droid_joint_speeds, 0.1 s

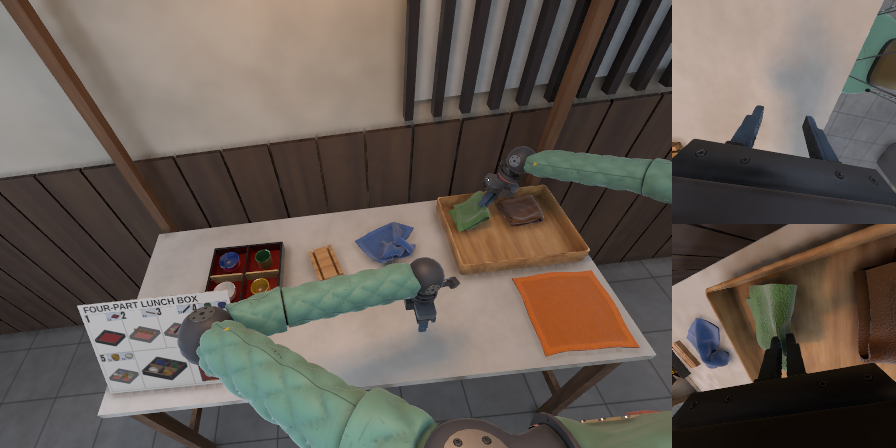R joints 80 29 -103 65 -68 57 -154, 962 -142 888, 0 41 -91, 0 -91 -41, 8. L joints 66 55 -91 132 65 -84 -11, 523 188 927, 0 0 -100, -100 -1 0, 55. Torso joints 798. Base. Camera 46 353 1878, 67 4 -74, -6 -99 -10

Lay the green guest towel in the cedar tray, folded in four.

[-0.08, 0.03, 0.02, -0.07, 0.01, -0.01, -0.12, 0.96, 0.00, 0.00, 0.00, 0.00, 0.00, 0.00, 0.00, 0.50, 0.000, 0.000, 0.000, 0.00]
